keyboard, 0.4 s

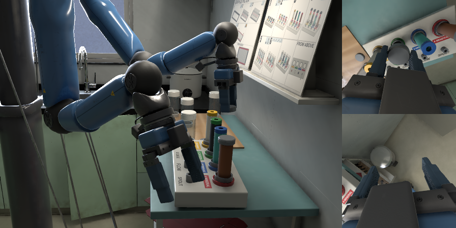R 29 308 546, 36 88 -30, -63 0 -78, 94. L 190 255 954, 11 99 -5, -53 1 -85, 46. Base. Camera 486, 1 28 96, 100 -2 0

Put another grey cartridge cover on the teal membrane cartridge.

L> a27 f5 s63 i1 e2 j3 x5
